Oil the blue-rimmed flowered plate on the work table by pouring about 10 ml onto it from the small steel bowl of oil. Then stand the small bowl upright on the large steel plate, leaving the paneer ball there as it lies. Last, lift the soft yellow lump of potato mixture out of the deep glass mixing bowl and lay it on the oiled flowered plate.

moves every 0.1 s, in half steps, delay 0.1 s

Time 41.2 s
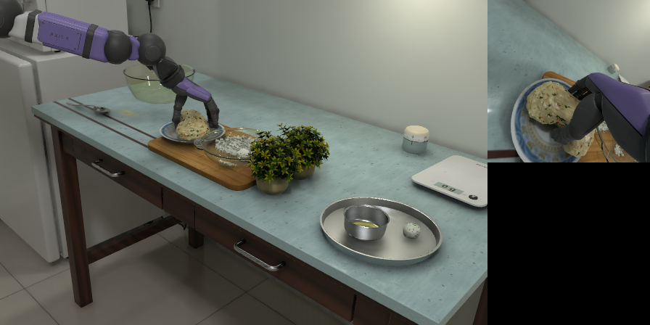C524 R469613563500600500591500542084t515498623i521598621m504596624r487600620l471593603e366543534

R500494500t500493498r500505498l501507496
R500488500
R500474500
R500456500r500501500
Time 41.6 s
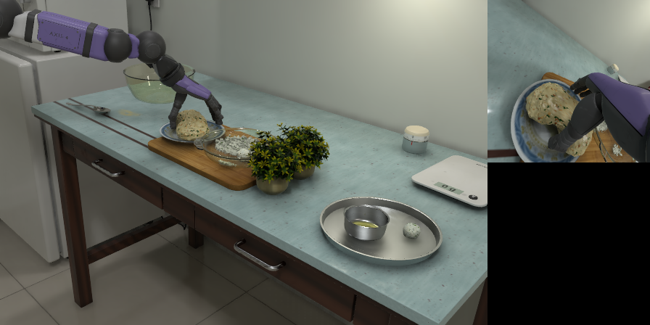C524 R469612563500600499591500542093t515488621i521606618m504607622r487607618l472603597e366543534

R498430499502500499500
R491410497503500495500
R466404491504500486500
R440412486506498477500
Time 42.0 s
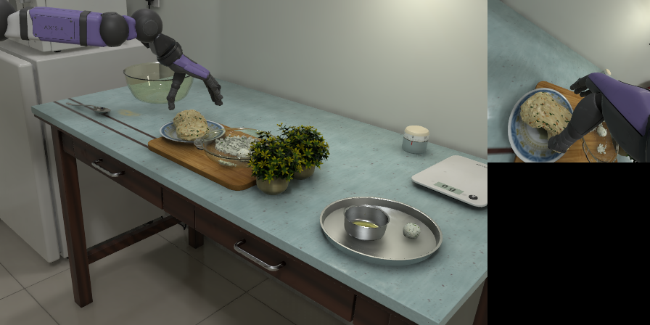C524 R468597563503600501591497541093t515488621i521606618m504607622r487608618l472603597e363545533

R421426479508500471500
R421438479507500469500
R431452485507500473500
R451466489506500479500
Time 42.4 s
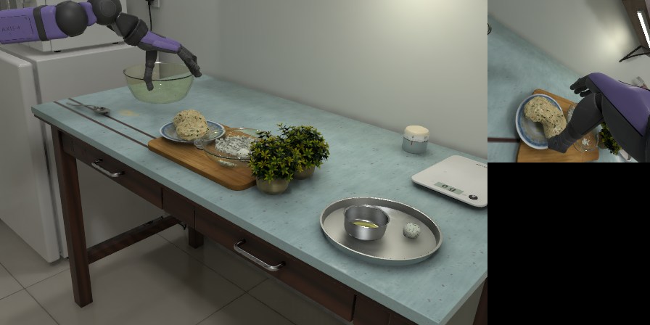C524 R454582560523597505588477541093t515488621i521606618m504607622r487608618l472603597e343552530

R476482495505500488500
R491494498501500496500
hold
hold
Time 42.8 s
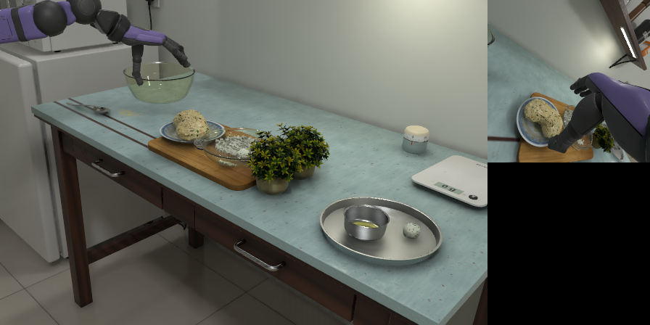C524 R449578559530595507586470540093t515488621i521606618m504607622r487608618l472603597e333554529

hold
hold
hold
R502502499
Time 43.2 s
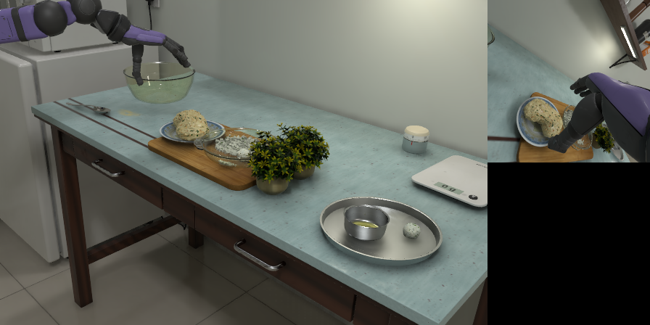C524 R449578559530595507586470540093t515488621i521606618m504607622r487608618l472603597e333554529

hold
hold
hold
hold
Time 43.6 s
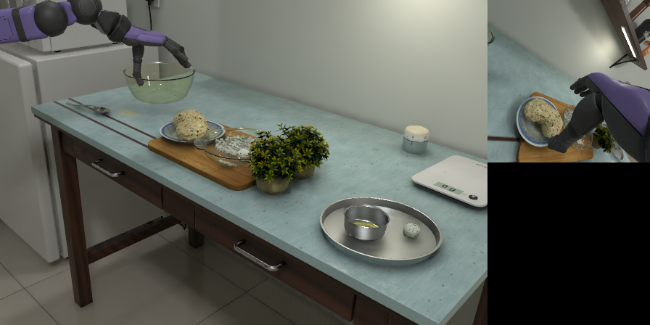C524 R449578558530595507586470541093t515488621i521606618m504607622r487608618l472603597e333554529

hold
hold
hold
hold
